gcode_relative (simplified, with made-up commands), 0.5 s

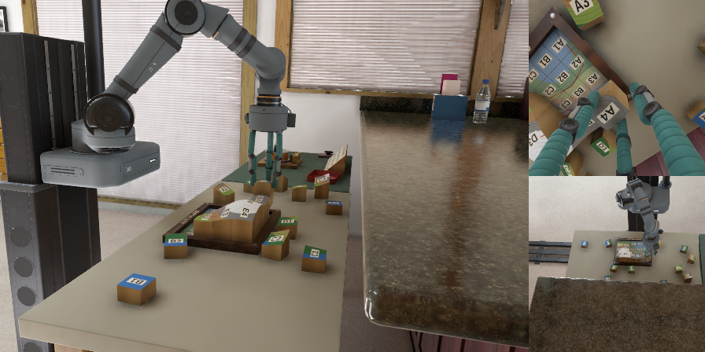R 506 73 103, 0 0 -100, 0 100 0, 52. Base. Camera 726 -951 361, -21 95 -23, 97 22 4

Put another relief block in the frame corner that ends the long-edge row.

G91 G1 X0.0 Y-7.8 Z-4.1 A0.0 B0.0 C0.0 S12.9
